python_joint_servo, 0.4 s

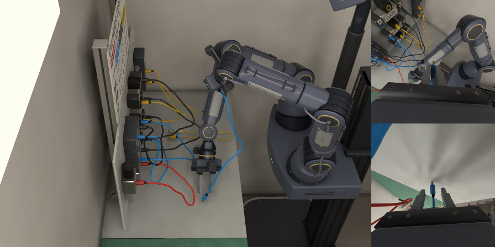R joints -15 66 18 92 20 12 62, 452 193 45, 5 68 -73, -86 -34 -38, 40. L joints -5 9 19 76 8 85 -39, 421 82 474, 9 -57 -82, -88 -43 20, 12. Torso joints 570. Base. Camera 554 1254 1466, -2 -71 -71, -100 2 0
right.servo_j([-0.270, 1.160, 0.314, 1.604, 0.349, 0.204, 1.080])
right.gripper.move(0.040)
left.servo_j([-0.089, 0.154, 0.325, 1.322, 0.146, 1.486, -0.672])
left.gripper.move(0.012)
torso.move(0.570)
base.move(0.000, 0.000, 0.000)

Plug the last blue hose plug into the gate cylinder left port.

right.servo_j([-0.288, 1.219, 0.313, 1.554, 0.348, 0.193, 1.074])
right.gripper.move(0.000)
left.gripper.move(0.000)
